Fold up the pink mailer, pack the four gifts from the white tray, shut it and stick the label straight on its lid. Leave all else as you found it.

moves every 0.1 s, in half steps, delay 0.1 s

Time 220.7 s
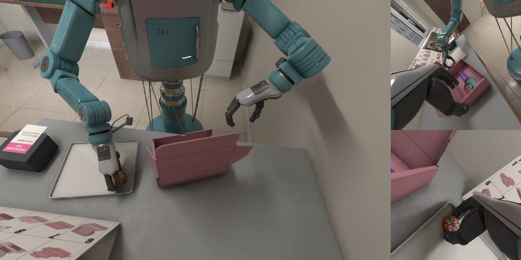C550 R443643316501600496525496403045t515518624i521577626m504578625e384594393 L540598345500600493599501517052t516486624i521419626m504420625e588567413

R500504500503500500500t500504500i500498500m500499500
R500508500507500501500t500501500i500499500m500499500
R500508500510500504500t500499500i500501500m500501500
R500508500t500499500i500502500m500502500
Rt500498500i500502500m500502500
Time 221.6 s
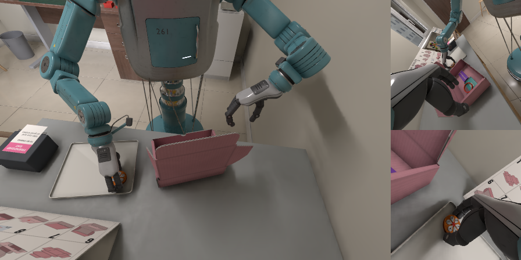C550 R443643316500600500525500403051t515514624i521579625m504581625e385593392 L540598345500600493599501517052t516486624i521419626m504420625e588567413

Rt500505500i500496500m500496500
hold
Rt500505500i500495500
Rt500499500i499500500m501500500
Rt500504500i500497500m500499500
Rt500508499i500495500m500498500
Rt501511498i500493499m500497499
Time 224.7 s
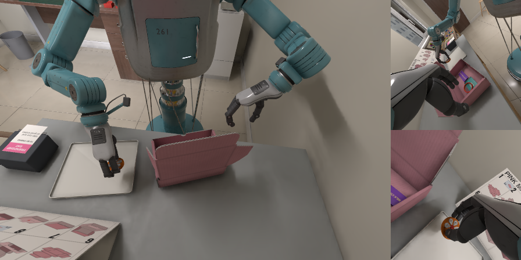C550 R445623320500600500525500403032t515525624i521570625m505573625e383589388 L540598345500600493599501517052t516486624i521419626m504420625e588567413

R549496553t501509498i500495499m499497499
R556496546
R564496538
R568496528
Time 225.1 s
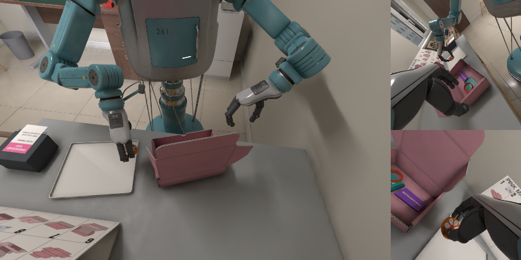C550 R455621331500600500524500403032t515525624i522570625m504573625e387593389 L540598345500600493599501517052t516486624i521419626m504420625e588567413

R571500519e559512480
R572500509503500500500
R574500499507500501500t502510498m501496499
R575502492507500501500
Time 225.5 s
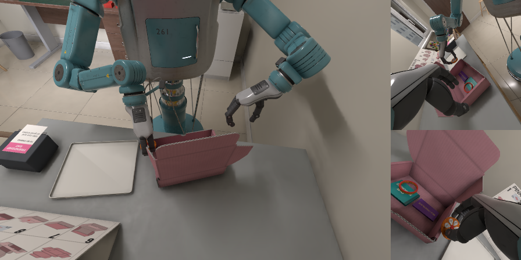C550 R470620335500600501524501403032t515525624i522570625m503573625e400596385 L540598345500600493599501517052t516486624i521419626m504420625e588567413

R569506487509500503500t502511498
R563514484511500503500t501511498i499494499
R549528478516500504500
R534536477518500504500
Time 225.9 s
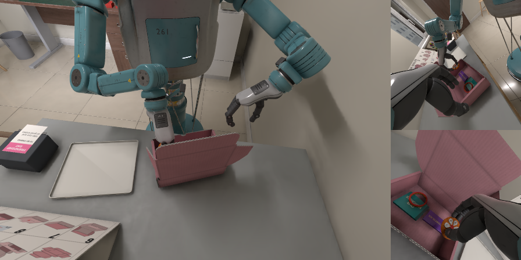C550 R484622333498600508524509403032t515525624i522570625m504573625e416595381 L540598345500600493599501517052t516486624i521419626m504420625e588567413

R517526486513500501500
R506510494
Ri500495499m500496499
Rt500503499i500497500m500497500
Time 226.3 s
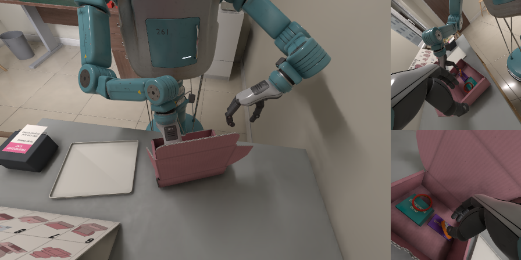C550 R489627331496598517524518405019t516533623i521565624m504569624e422594379 L540598345500600493599501517052t516486624i521419626m504420625e588567413

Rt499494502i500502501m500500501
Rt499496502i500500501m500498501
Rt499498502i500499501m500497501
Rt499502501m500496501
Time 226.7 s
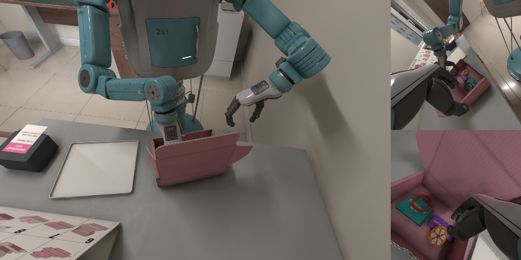C550 R489627331496598517524517404020t516532623i521565625m504568625e422594379 L540598345500600493599501517052t516486624i521419626m504420625e588567413

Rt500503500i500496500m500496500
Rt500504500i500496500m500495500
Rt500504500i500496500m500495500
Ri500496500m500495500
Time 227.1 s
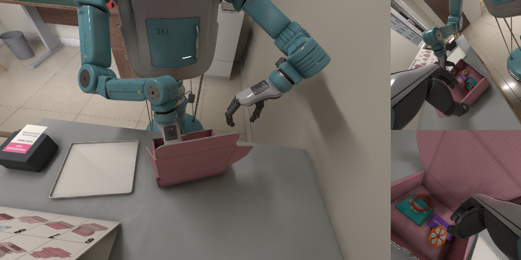C550 R489627331496598517524517404013t515534624i521561625m504562625e422594379 L540598345500600493599501517052t516486624i521419626m504420625e588567413

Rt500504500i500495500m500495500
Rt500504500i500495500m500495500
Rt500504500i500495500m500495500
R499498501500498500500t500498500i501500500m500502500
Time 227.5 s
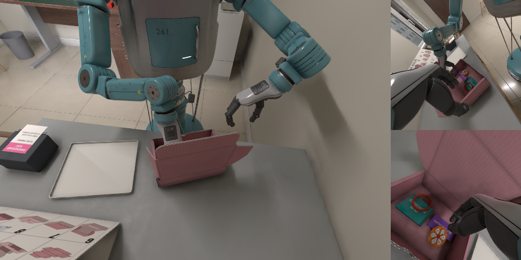C550 R489627331496598517524517404002t515539624i521556625m504556626e422594379 L540598345500600493599501517052t516486624i521419626m504420625e588567413

R494484506496488499500t500491500i500509500m500509500
R489468514491474497500t500485500i500517501m500514500
R485458519490464496500t500482500i500518500m500515500
R483458517490460496500t500481500i500518500m500513500
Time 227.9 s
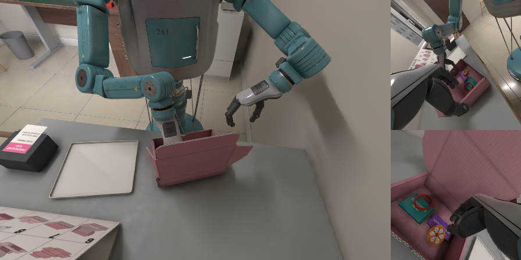C550 R488624332496599513533514407015t515532624i521562626m504563625e419594379 L540598345500600493599501517052t516486624i521419626m504420625e588567413

R482460513490460496500m500513500
R483464509491462497500 L500500497
R483470506493462499500e459480491 L501508467496504499500
R483472503493460499500 L501516434490510499500
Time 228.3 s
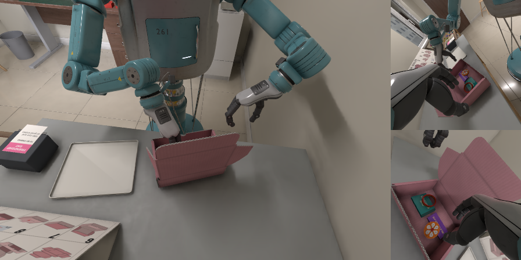C550 R484615334496600505558506419050t515514624i521579626m504579626e409592378 L540598345500600493599501517052t516486624i521419626m504420625e588567413

R482476499494460497500 L501522425483516500500
R482476499496462499500 L501520436477522500500
R483476500496462499500 L504516453479528502500
R483476497494460500500 L504510465482532502500
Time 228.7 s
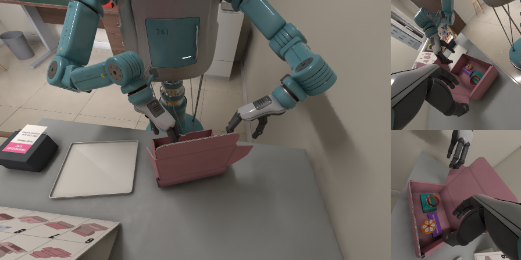C550 R480610334496600499579502439052t515513624i521580626m504580626e401587376 L540602331498599483600503506052t516486624i521419626m504420625e580566405

R482478493496460499500 L503508469486534503500
R483478492497460500500 L501506470490536504500
R483480489497460500500 L480502475494522503500
R481482485497460500500 L457498481497502500500
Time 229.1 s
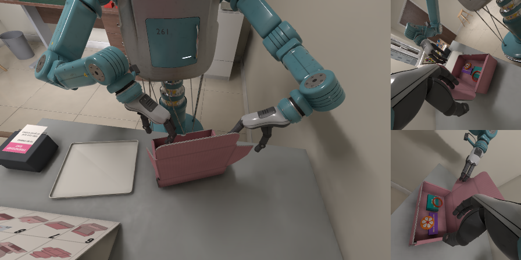C550 R477605333497600494593500464052t515513624i521580626m504580626e396583374 L541604324490596474598505481052t516486624i521419626m504420625e570562397

R481484482500460500500 L457498492504484496500
R483482480500460500500 L470498505510472496500
R486484475500460500500 L483496511513464496500
R490488468499462501500 L487496513513464496500
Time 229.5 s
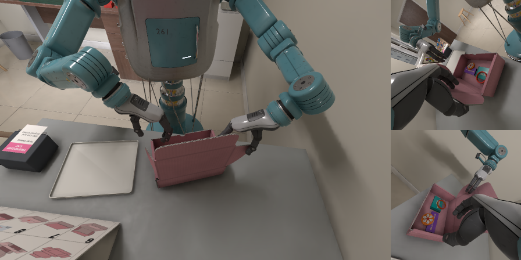C550 R473601330499600493600500493052t515513624i521580626m504580626e396578371 L533604322493597476599504488052t515487624i521419626m504419625e568562396

R498498451499468501500 L487496510514464497500t500500501
R511508435500478500500 L483496509516464498500e516502510
R526514439500488500500 L479496507514464500500
R538514453499494501500 L479498507514466500500m500501500
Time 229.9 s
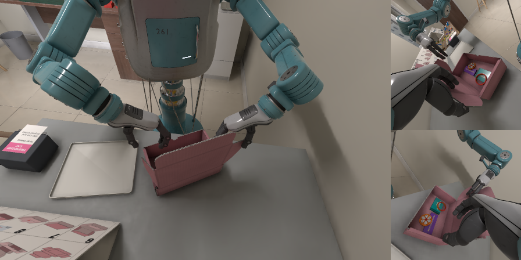C550 R473601320501600493599500516052t515513624i521580626m504580626e404573366 L530603324501599486599501515054t514488625i521419626m504419625e572564399

R529508473 L486498506511476500500
R513502490
hold
Lt501496499i500503499
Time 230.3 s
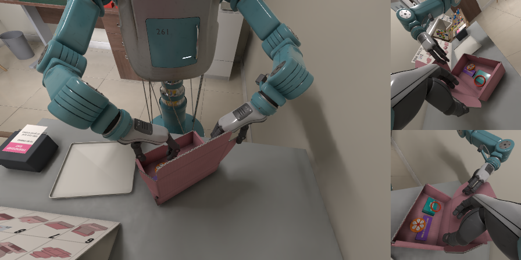C550 R479602313501600493598501519052t515513624i521580626m504580626e413570363 L528603326503600493595499531054t514488625i521419626m505419625e572565399

R500502500500500500500 Lt501492499i500505500m500503500
L500500500500498500500i500505500
R487498496494492497500 Lt501495500i500502500
R473492490484482496500 Lt501498500i500499500m499502500
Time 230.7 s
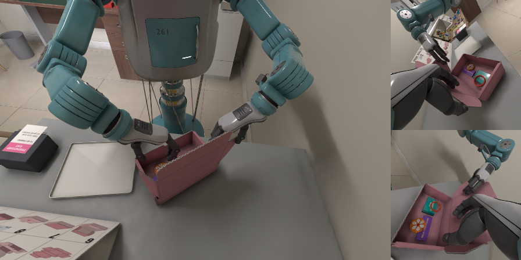C550 R479603313501600493598501519052t515513624i521580626m504580626e413570363 L528603326503600493595500531047t514484624i521424625m505420626e572565400

R463492486480474495500 Lt501500500i500498500m499501499
R463492486480474495500 Lt501501500i500497500
R470496479482476496500 Lt501501500
R478498471482476496500 Lt501501500
